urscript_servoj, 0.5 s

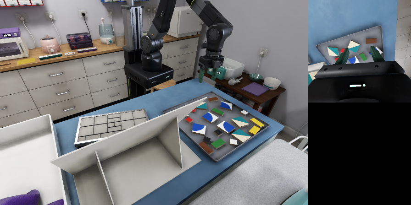R joints -6 33 90 0 58 25, 532 -14 143, -1 0 -100, 32 95 -1, 67. Torso joints 495. Base. Camera 944 -711 541, -62 52 -58, 64 77 1
servoj([-0.1090, 0.5759, 1.5657, -0.0026, 1.0080, 0.4413])
rq_move(100)
set_torso([0.495])
set_base([0.000, 0.000, 0.0000])

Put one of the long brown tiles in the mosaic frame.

servoj([-0.1856, 0.7408, 1.5048, -0.0066, 0.8946, 0.5561])
set_base([0.000, 0.000, 0.0001])
